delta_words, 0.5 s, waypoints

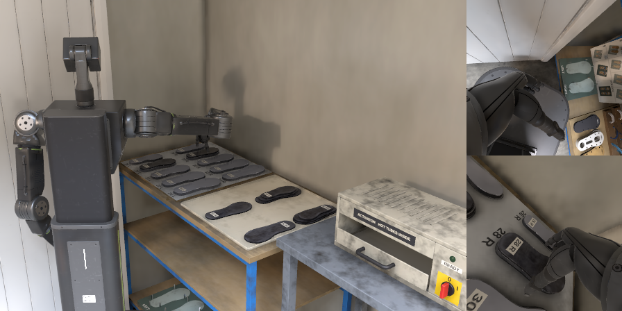R -143 912 2477, -1 100 2, -57 -2 82, 58, tips 13 -10 103, 13 86 105, 5 36 62, -8 34 55, -18 32 50. L -542 1334 2050, 88 48 -1, 41 -75 -52, 81, tips 13 10 103, 18 -89 104, 3 -90 105, -10 -90 102, -24 -88 86. Base. Camera 1804, 0 36 93, 100 0 0

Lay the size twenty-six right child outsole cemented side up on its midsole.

R right 44 up 6 near 60 cw 17 close 16t500511501i500490501m500500500r500500500l501500499 L right 0 tipaway 0t500500500r500500500l500500500 B500500500
